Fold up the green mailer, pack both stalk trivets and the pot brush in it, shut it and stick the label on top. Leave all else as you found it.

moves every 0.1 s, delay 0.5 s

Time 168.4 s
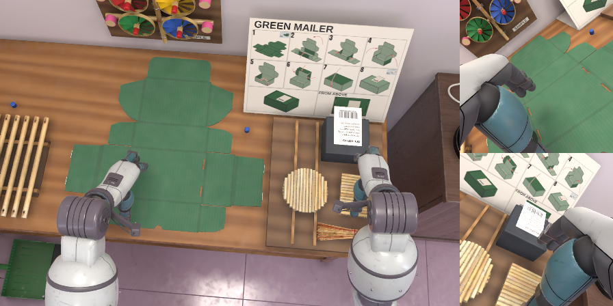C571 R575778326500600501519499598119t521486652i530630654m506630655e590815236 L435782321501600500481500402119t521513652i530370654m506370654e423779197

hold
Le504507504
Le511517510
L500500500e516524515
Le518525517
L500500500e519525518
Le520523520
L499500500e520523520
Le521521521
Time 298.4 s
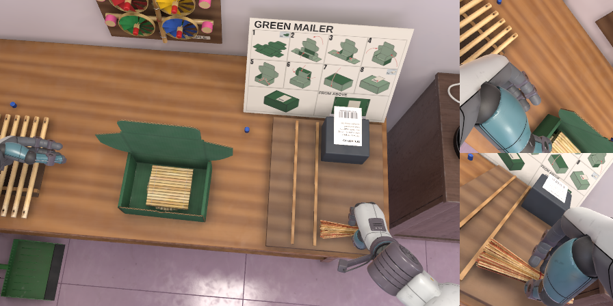C571 R577795302500600501506499600021t521536653i530577654m506576654e654736189 L392762339588547508543428445055t521480653i530404655m506404654e335725205

R448496513
R449497512
R449496513
R449496514
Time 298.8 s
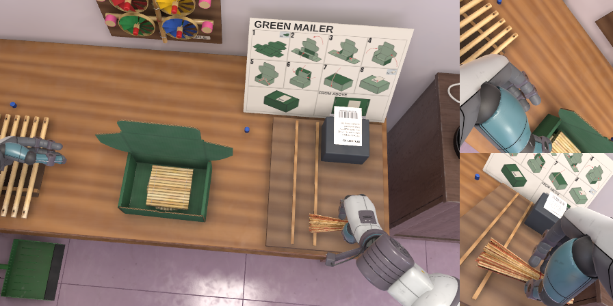C571 R565785304500600500506500600021t521536653i530577654m506576654e648742198 L392762339588547508544428445055t521480653i530404655m506404654e335725205

R448497513500500500500e458515537
R449496513t503513497i499491498e458511535
R449496512500501500500e456510533
R449497511e455510530
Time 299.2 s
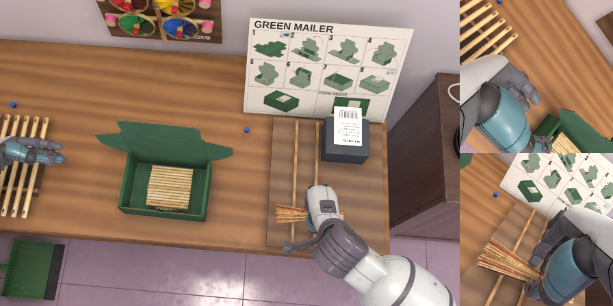C571 R544783309500600501507499600021t521536653i530577654m506576654e633754214 L392762339588547508543428445055t521480653i530404655m506404654e335725205

R448499508e455509527
R448500506e455508524
R447501504e455506522
R448501504e455505520
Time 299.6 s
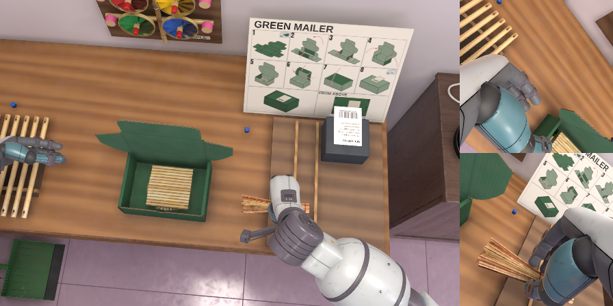C571 R522781315500600500507500600021t521536653i530577655m506576654e615761229 L392762339588547508543428445055t521480653i530404655m506404654e335725205

R447501504e454504519
R448502504501501500500e454502517
R448502504e454501515
R448503504e455499513
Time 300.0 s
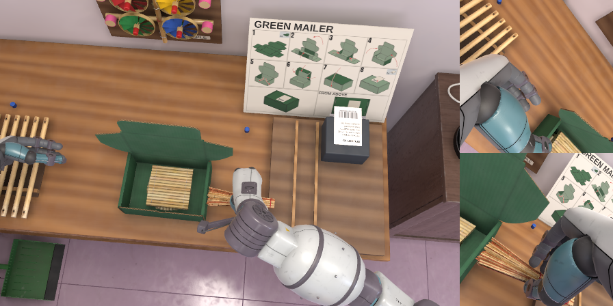C571 R501781318500600500508500600021t522536653i529577655m506576654e596765241 L392762339588547508543428445055t521480653i530404655m506404654e335725205

R451511506500500501500e458501509
R456521507t501513497e463503504
R467529508e472506499
R477534507e481507495
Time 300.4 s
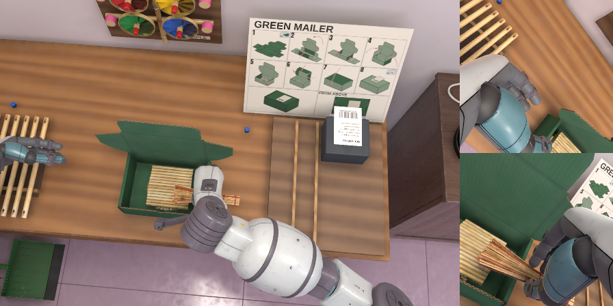C571 R479781320500600500509500600021t522536653i529577655m506576654e577766249 L392762339588547508543428445055t521480653i530404655m506404654e335725205

R489535505e492509492
R497531502e499509491
R502525501e503508492
R502518500e503506494
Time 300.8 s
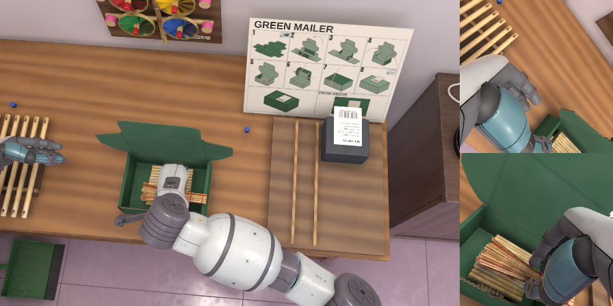C571 R458786322500600500509500600021t522536653i529577655m506576654e558767253 L392762339588547508543428445055t521480653i530404655m506404654e335725205

R501510500
hold
hold
hold
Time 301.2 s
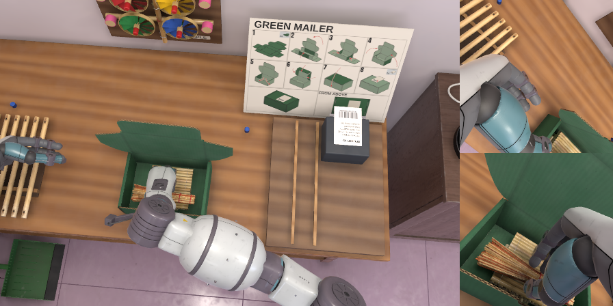C571 R452799324500600500509500600021t522536653i529577655m506576654e553770250 L392762339588547508543428445055t521480653i530404655m506404654e335725205

R500500501500500500500
hold
R500501500
hold
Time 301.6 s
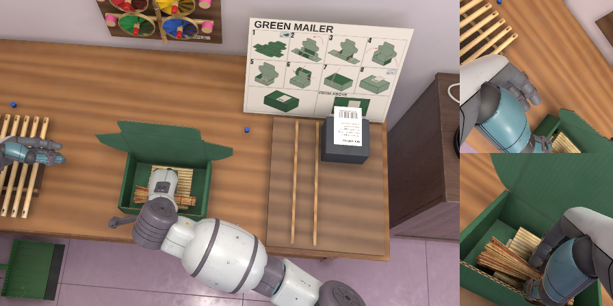C571 R452803324500600501509499600020t522536653i529577655m506576654e554771249 L392762339588547508543428445055t521480653i530404655m506404654e335725205

R500500500t500513497i500490497m500497499
hold
hold
hold
Rt500512497i500491497
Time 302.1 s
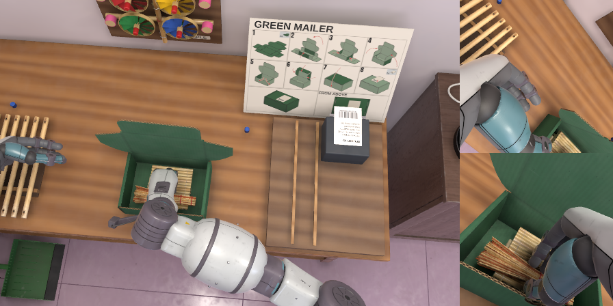C571 R452803324499600501509499600021t522536653i529577655m506576654e554771249 L392762339588547508543428445055t521480653i530404655m506404654e335725205

R500501500t500506499i500496499m500499500
R501502500t501500500i500501500m500500499
Rt500499500m500501500
Ri500501500
Rt500499500i500501500m500501500
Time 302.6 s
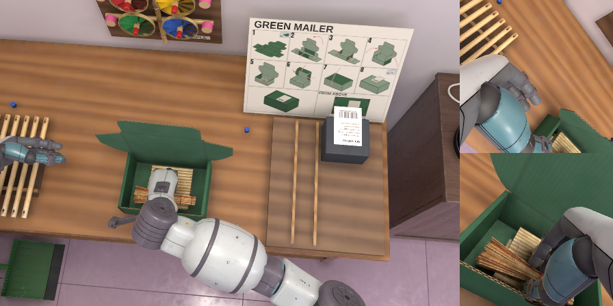C571 R452803324499600501509499600021t521536653i529577655m506576654e554771249 L392762339588547508543428445055t521480653i530404655m506404654e335725205

R500501500t500498500i500502500m500502500
Rt500494500i500505500m500506500
Rt500490500i500509500m500510500
Rt500489500m500509500
Rt500491499
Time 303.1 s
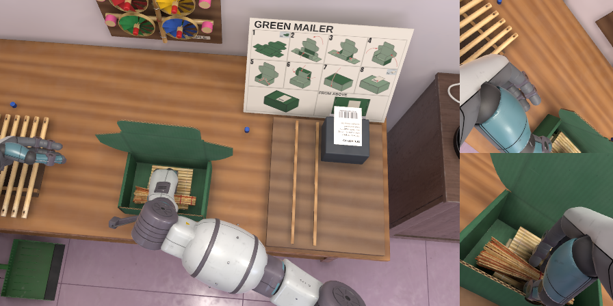C571 R452804324500600501509499600024t522534653i529579655m506577654e554771249 L392762339588547508543428445055t521480653i530404655m506404654e335725205

hold
hold
Rt500499500
R500499500
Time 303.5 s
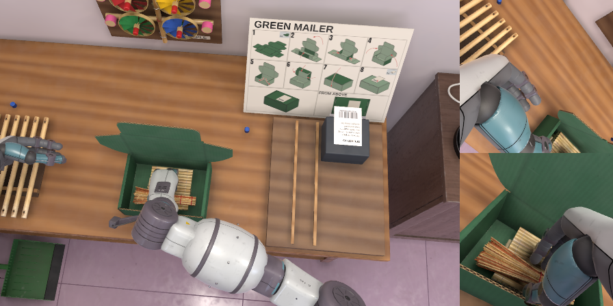C571 R452804324500600501509499600037t522528653i529586655m506585654e554771249 L392762339588547508543428445055t521480653i530404655m506404654e335725205

Rt500501501
R500498500t500502501
R500495499t500504500
R500490500t500505500
R500485500
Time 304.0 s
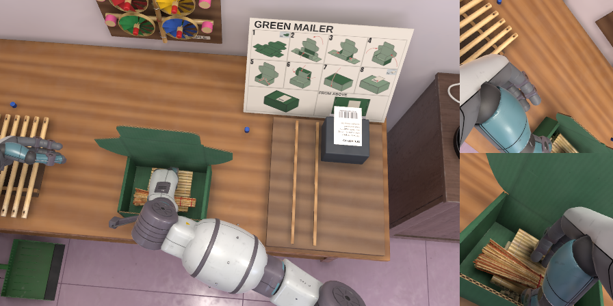C571 R452804324500600501509499600046t521522652i529588655m506589654e554771249 L392762339588547508543428445055t521480653i530404655m506404654e335725205

R500482500
R500485500
hold
hold
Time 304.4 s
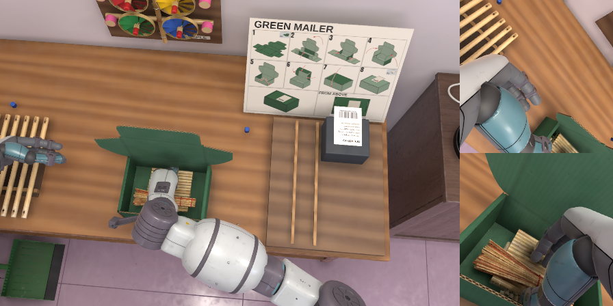C571 R452803324499600501509499600045t522524653i529588655m506589654e554771249 L392762339588547508543428445055t521480653i530404655m506404654e335725205

hold
R500500500500499499500 L501499500498499500500
R499498503503490495500t500496500i500504499m500504500 L504498502492495499500
R498497505507480492500t500493500i500507499m500507500e516486511 L508497504484491499500
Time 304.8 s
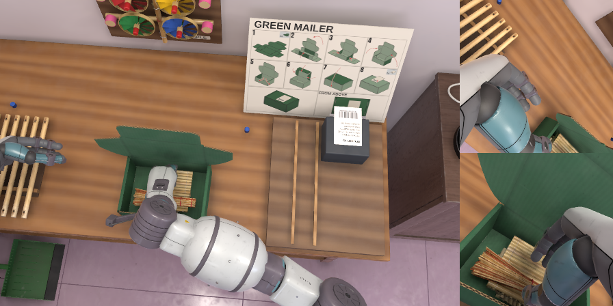C571 R452796324499600501509499600041t522527653i529588655m506589654e553769250 L392762339588547508543428445055t521480653i530404655m506404654e335725205

R498496507509475490500t500493500i500507500m500507500e522483513 L511496506480489498500
R498497507509474490500e522483512 L513496507479488498500
R499497507509474491500e522483510 L512496506479488499500
R498496506509473491500e523482510 L511495506479489499500
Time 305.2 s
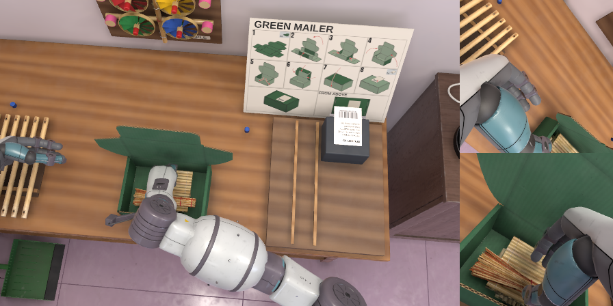C571 R452796324500600501509499600041t522527653i529588655m506589654e553769251 L392762339588547508544428446055t521480653i530404655m506404654e335725205

R499497506508474491500 L511495506479489499500
R499499506508475491500 L512497506478489499500
R500501506508477492500 L512496506479489499500
R502503506507479493500 L512495507479488498500
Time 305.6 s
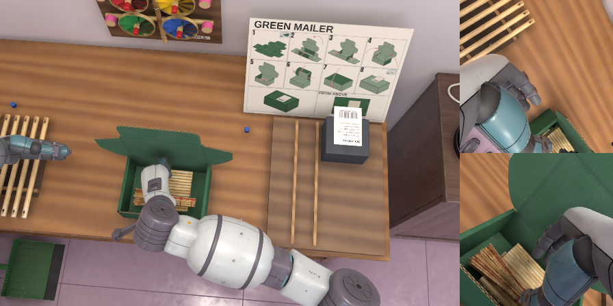C571 R452795327512598514476489597055t521521653i529596655m506596654e560763256 L396761341588546510547416473055t521480653i530404655m506404654e339726215

R502506505506480493500e518484506 L512496506479488498500
R503507505506481493500e517483506 L512495506479489498500
R503507506506482494500 L512495506479489498500e518486527
R503508506505482494500 L511496506479489499500e514478525
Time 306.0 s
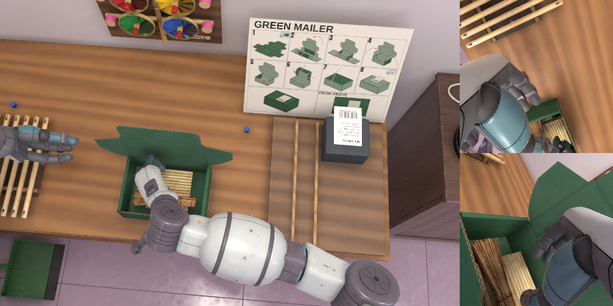C571 R451794330517593532442484579056t522520653i529596655m506596654e569756259 L400759343588547510547412508055t521480653i530404655m506404654e346725227

R503507505505482493500 L510496506479489499500e513475524
R503507504505483494500 L513496505481490498500e514478522
R502510503504489496500 L521496504488493499500e509481515
R501513502 L530495501e505487509
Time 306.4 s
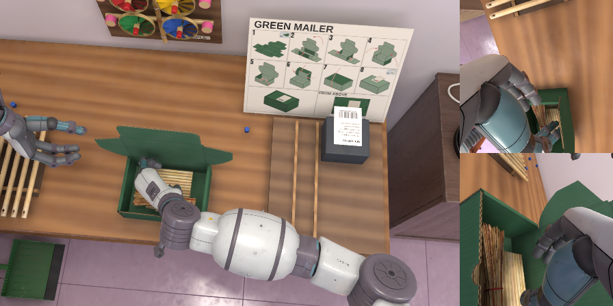C571 R452795333516587546420484557056t522520653i529596655m506596654e576749262 L405757346587548510540418541055t521480653i530404655m506404654e354724239

R500516499 L536497499499500500500e506496507
R500514500 L536496500
R499514500 L536495501
R500514500 L533497500501501500500
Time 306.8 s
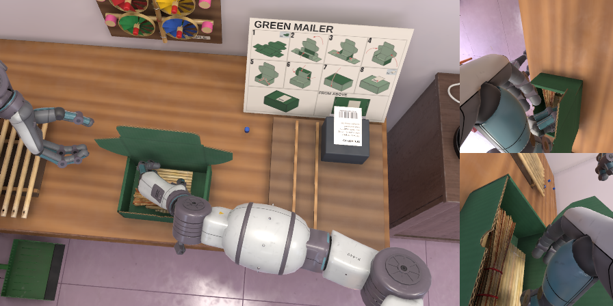C571 R453798336511581558406490532056t522520653i529596655m506596654e581742264 L411755349587548510528435571055t521480653i530404655m506404654e361713250

R501512500 L521500499507503498500
Rt506499501i501500500 L507503498513505496500
Rt507499501 L497505497516506495500
R501510502t509499501 L496505497517507494500
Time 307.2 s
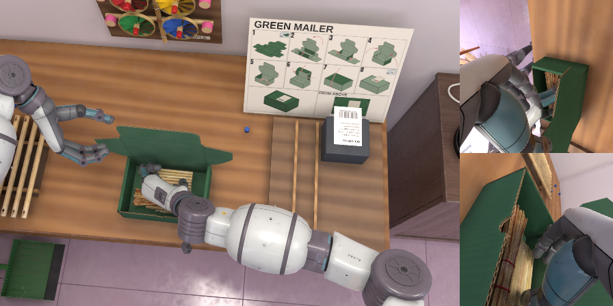C571 R453804336510581558405490531056t522520653i529596655m506596654e581745263 L424753349587549510527437573055t521480653i530404655m506404654e363712252

Rt510499501 L497504498517507494500
Rt511499501i502500500 L498503498517506495500
Rt512499501i503500500 L498504498517506495500
Rt513499501 L497504498517506495500
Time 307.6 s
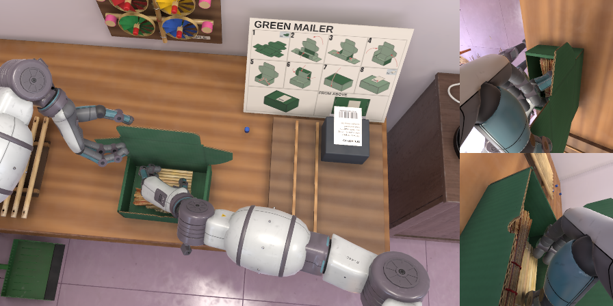C571 R453805336510580559405490531055t516521652i528597655m506596654e580746263 L434753348588546511528430565055t521480653i530404655m506404654e363715251

Rt513499501 L498504497517506495500
Rt514498501 L498504495518505496500
L498505493518505497500
Rt515499501 L498506492518504498500
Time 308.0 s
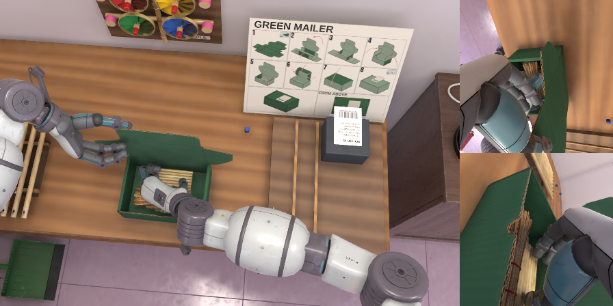C571 R453805336511580559405490531056t516520653i529596655m506596654e580746263 L433754346592536513528414543055t521480653i530404655m506404654e356718243

L498506491518504498500i500499500
Rt516498501 L498506491519504498500
Rt516498501i501499500 L499507493519504498500
Rt517498501 L499508495519503498500t496497500i501498501
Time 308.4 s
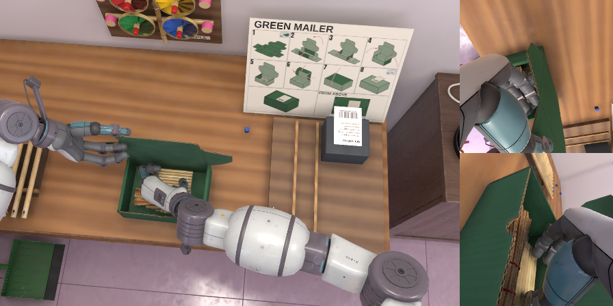C571 R453805336511580559405490531056t518520653i530596654m506596654e580746263 L432755344595528512525405518056t522481653i530404654m506404654e350722234

L499509496519503498500i502497501
Rt518498501 L499510497519503499500t495496500
L499511498519503499500t495496499i502496500
Rt519498500 L500513498518503499500t494496499
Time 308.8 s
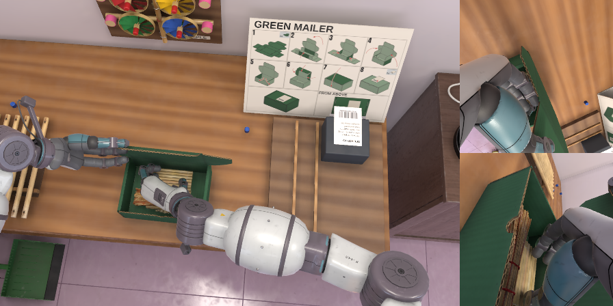C571 R453805336511580559405491530056t518520653i530596654m506596654e580746263 L432757340597523513524403492057t524482653i529405654m506404654e343724223

L500519499516503499500
Rt520498500i500499501 L499524500513502499500t494497499i501495500
L499527502505501499500i501495500
Rt520498500 L500527504496500499500i501495500
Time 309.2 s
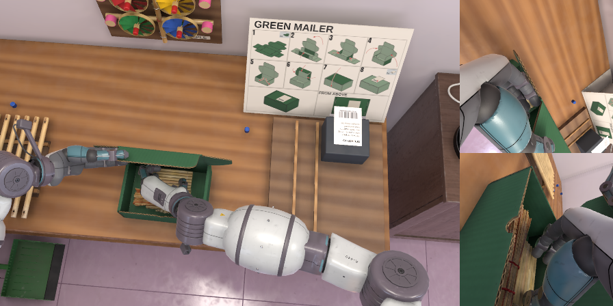C571 R453805336511580559405491530056t519520653i530596654m506596654e580745263 L431759337597518514522409465057t524482654i529406655m506404654e339726213

Rt520498500i500499500 L500524506488498499500
Rt521498500 L500521507483497500500
L500519507481497501500t500495500i499502500
L500517507482498501500i499503500
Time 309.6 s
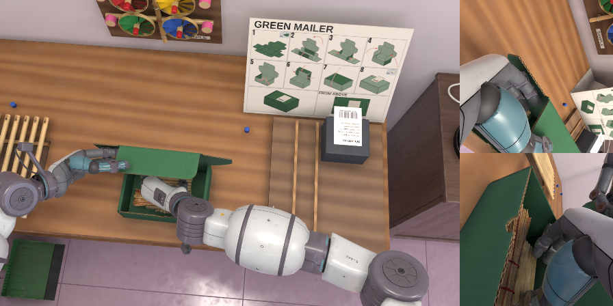C571 R453805336511580559405491530056t519520653i531596655m506596654e580745263 L431765336598514515520419445056t521480653i530405655m506404654e337730207

Rt521498500i500500499 L500513506489499501500t501494500i499503500
L500507504495499501500t502494500
Rt522498500 Lt502493500i500501500
Lt503494500
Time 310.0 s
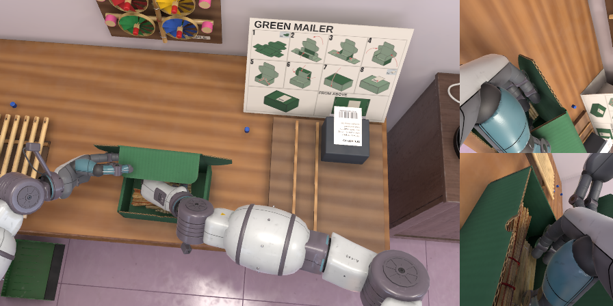C571 R453804336511580559405491530056t520520653i530596655m506596654e580745263 L431774336598515514520412456059t518482653i531400655m506404654e340733210

L498500501501501501500t502496500i500498500m500498500
L488493494504502502500t502501500i500495500m500494500
L477486488508503504500t502505500i500493500m500492500
Rt522498501 L466485490513504506500t501506500e480478476
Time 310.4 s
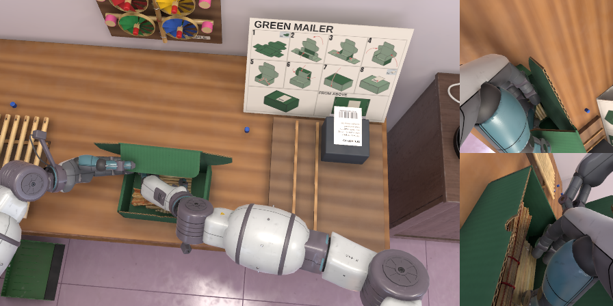C571 R453804336512580559405492530056t520520653i530596654m506596654e580745264 L431779338597518514521406472058t519481653i530403655m506404654e343734215

L462488496516506509500t501505499i500497500
L460494505518507512500t500503499
L462497512519509514500t500502500
L471501516518510516500t499501500
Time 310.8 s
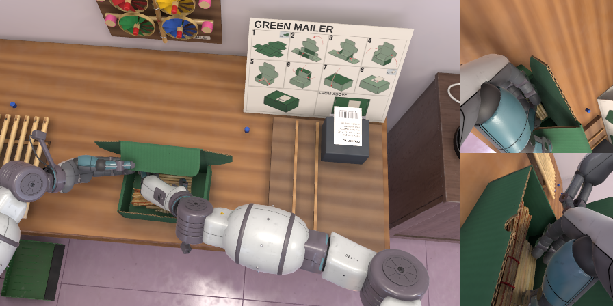C571 R453804337512580559405492530055t521520653i530596654m506596654e579745264 L430777337597519513522407470059t521481653i530401655m506402654e341732213

L482503518517510518500
Rt521497499 L490504519516511520500
L494504519516511520500
Rt520497499 L497504519515511519500
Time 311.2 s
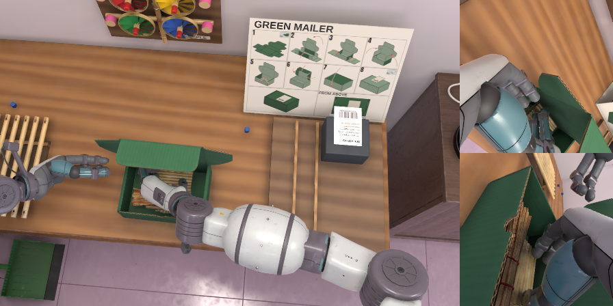C571 R453804336512580559405492530056t521520654i530596654m506596654e579744264 L415772334595529511530420449071t522487653i530396655m506396654e335724205

Rt520497500 L500505520513509517500
L509504520509506512500
L519504519505503506500
Rt520498500 L524503512502501503500e509506514
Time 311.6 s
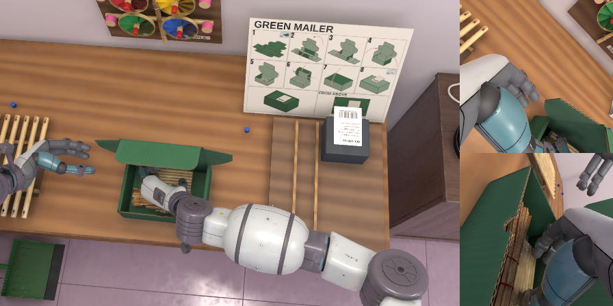C571 R453804336512580559405492530055t521520654i530596654m506596654e579744264 L405774340586550507538445426072t521488653i530396655m506396654e335724206

Rt519498500 L525503504501500501500e505503509
Rt519498501 L525502499
L524503498
L520502500497497500500
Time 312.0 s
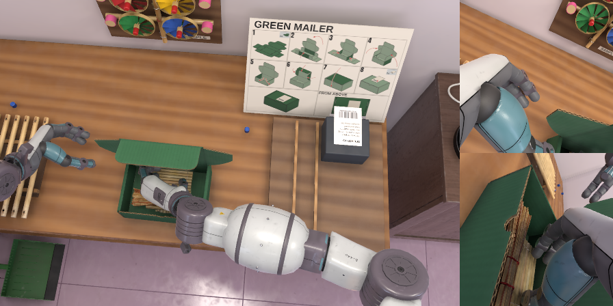C571 R453804337512580559405492530056t521520653i530596654m506596654e579744264 L405776348573568507537469413072t521488653i530396655m506396654e338726211

L514502501494493500500
Rt518497500 L508501502492489500500
L503500502490486500500
L500499503489484499500
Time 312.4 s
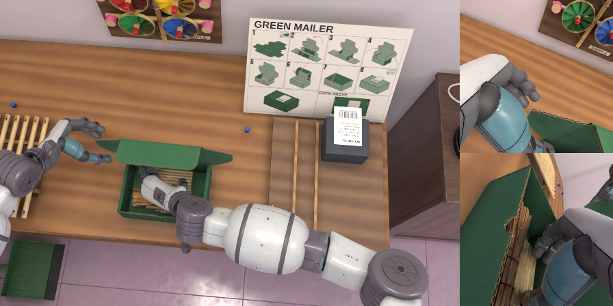C571 R453804336512580559405492530056t521520653i530596654m506596654e579745264 L415776350571570507537472412072t521488653i530396655m506396654e341728216

L500499503489484500500
Rt517497500 L501500503488485500500
L502499503488485500500
L501500503488485500500
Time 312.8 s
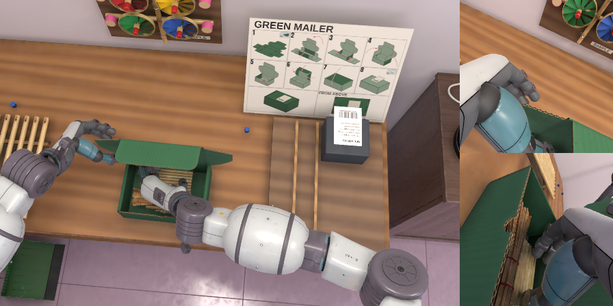C571 R453804336512580559405492530056t521520654i530596654m506596654e579745264 L422776350571570509545466417072t521488653i530396655m506396654e343730219

L501500502489485500500e509497515
L500501499490484498500
Rt517498501 L500502496492484497500
Rt516498501 L501503492494485496500
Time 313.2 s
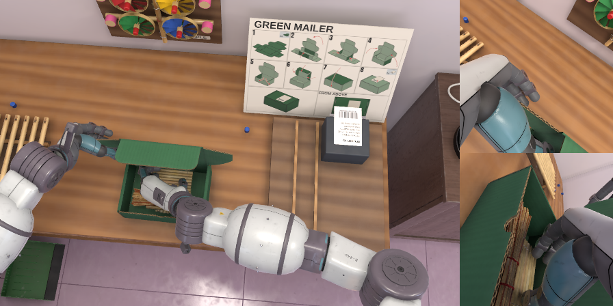C571 R453804336512580559405492530056t521520653i530596654m506596654e579745264 L422776350569571514561453436072t521488653i530396655m506396654e346730224

L501503488496489496500t501500501m500501500
L502505480501497495500
L504506474506505494500
L507506472509510494500
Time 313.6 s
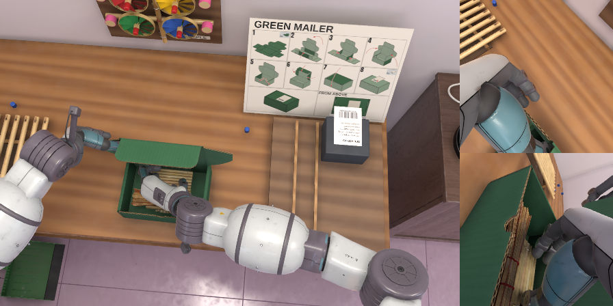C571 R453804337512580559405492530056t521520653i530596654m506596654e579745264 L422775351567572518572444459072t521488653i530396655m506395654e349730229

Rt516498500 L510504475510512494500m499502500
L514502480511514493500
L517500484511515493500e486494477
L520498489512514493500m499503500
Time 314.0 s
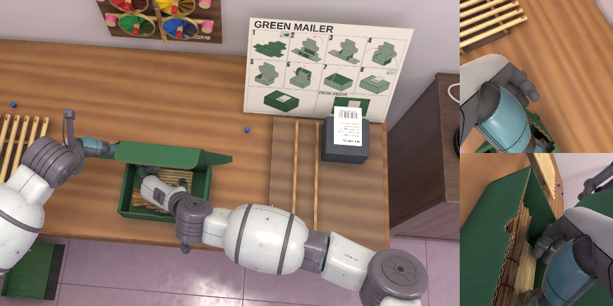C571 R453804336512580559405492530056t520520653i530596654m506596654e579745264 L423776346568569525574438473072t521488654i530396655m506395654e347731226

Ri500501501 L521496494512513494500
L515497498507508495500m500502500
Rt516499501 L508498501503504497500i500507500m501499500
Ri500501500 Li500506500
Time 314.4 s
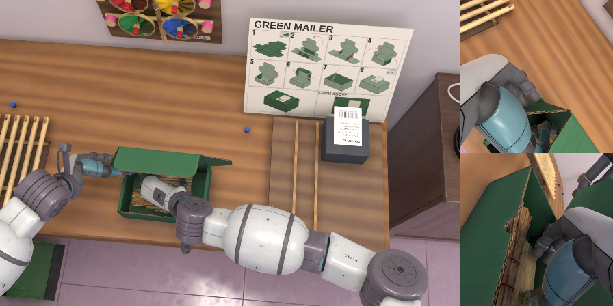C571 R453804336512580559405492530056t520520653i530596654m506596654e579745264 L427776335577560523563438452073t522488654i530396655m506394655e340730212

Li500505500
hold
R501511500t516497500i500502500m500501500 L498502501500501500500i501503500m500502500
R501504498t516492500i500505500m500505500 L486501496505505499500t500497499i501505500m500505500
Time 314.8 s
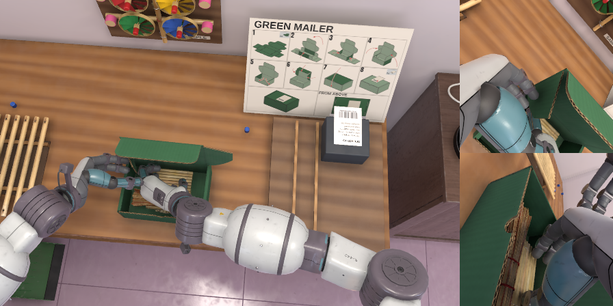C571 R453804336512580559405492530056t520519653i530595655m506596654e580745264 L434774331584551518549443435073t522488654i530392654m505397655e337730207

R501496496t516488500i500510500m500508500 L474499492510510498500t500493499i500505500
R501488494499501503500t515486500i500507500 L471498494513512498500t500496500i500505500m500505500
R501484493499501503500t509489500 L476499498514512499500t500496500i500505500m500504500
R501481493499502503500t496496500e507493500 L482501502515511499500t500498500i500502500m500501500
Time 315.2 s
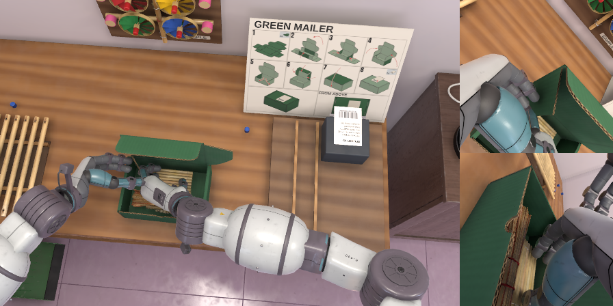C571 R453804336512580559405492530056t520520653i530596655m506596654e580745264 L435774331585550518548443434072t522488654i529396654m506396655e337730207

R503482493499502503500t488503500 L485502504515511500500t500493500i500504500m500502500
R506482491498504504500t488505500 L486502503514511502500
R510484489496507506500 L487503498514512505500t500493500i500505500m500503500
R513483487495509507500t497502500 L489500492515514509500t499502500i500499500m500501500
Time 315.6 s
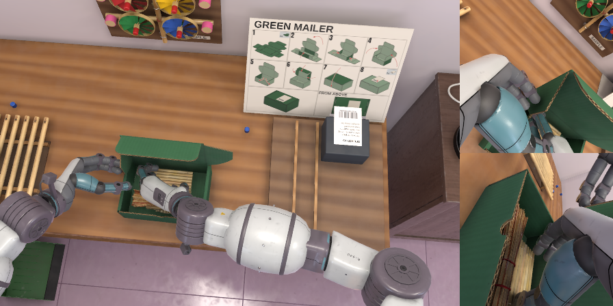C571 R453802335511581558405491530073t533510653i530605655m506603654e581744264 L427773329587547514539450422062t522483653i530401654m506401655e333725200

R515483486495510508500 L491498487515515513500
R517483485494511509500 L492498485515515515500m500499500
R518484485494512510500 L493499485515515516500
R519485485494512510500e517507487 L493499485515515515500
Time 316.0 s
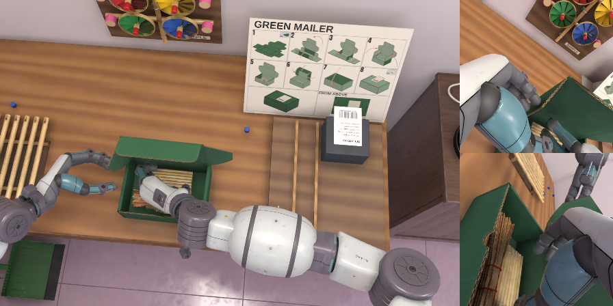C571 R454794332509582556407487534076t524509653i530605655m506604654e584742263 L420773330588546510526469409053t522478653i530405654m506404655e331724196

R518485484493512510500 L493498485514516515500
R518484485493512509500 L492498484514516515500
R518485486493512510500 L494499485515515515500
R522489492493513511500 L505503492515515516500
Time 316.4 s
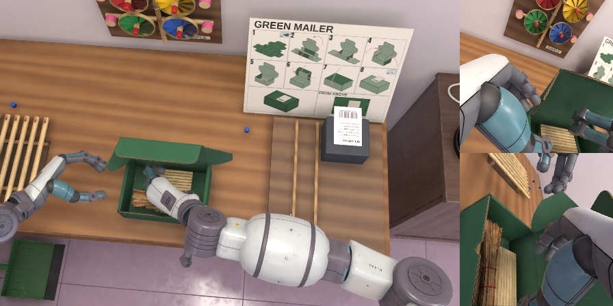C571 R460786326506587549414480547074t522511653i530605655m506604654e591745259 L415772325581559504510493401054t521479653i530404654m506405655e330722192

R527493500492515512500 L518507500515516516500
R530496505491516513500 L526510505515516516500
R531497506491516514500e519508480 L526511506515516516500
R530497505492516514500e518507480 L525510504515516516500
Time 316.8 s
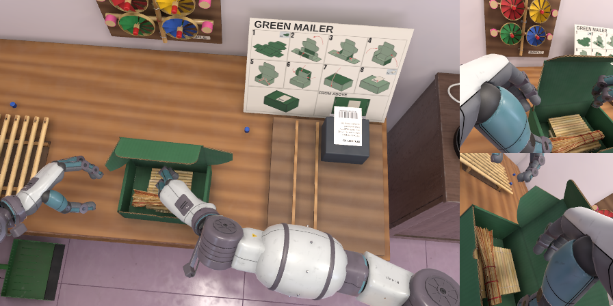C571 R467779319501592540427473564074t522511653i530605655m506604654e598748253 L412772319566575502487514402055t521480653i530404654m506404655e328719188

R529496503492516514500e516507480 L525509503516516516500
R528496503492516513500e514507480 L525509503516515516500
R528496504492517513500e513507481 L525511503515515516500
R526498505491517514500 L525511504515516516500
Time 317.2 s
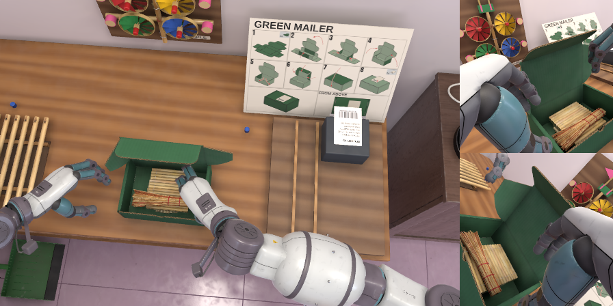C571 R478775317491595529447471580074t522511653i530605655m506604654e605753246 L416774318548587508461529413055t521480653i530404654m506404655e330723190

R524500506491516514500 L526513504515516516500
R518500509492516513500 L525512507516515516500
R511501510492516513500 L525513510516515516500
R507503511491516513500 L525515515515516516500e517515523
